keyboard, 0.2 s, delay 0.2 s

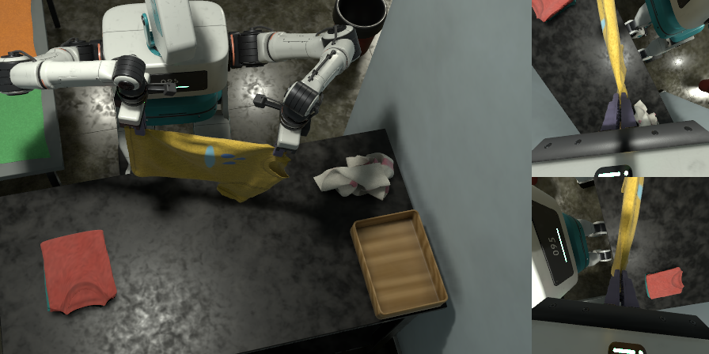R -200 1528 844, 0 100 2, -13 2 -99, 4. L 146 1528 799, -10 99 3, 13 -2 99, 5. Base. Camera 1882, 7 90 43, 100 -7 0

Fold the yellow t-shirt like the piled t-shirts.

R> a5 r1 w10 i2 q4 z2 L> a4 w35 i2 q4 j1 z2
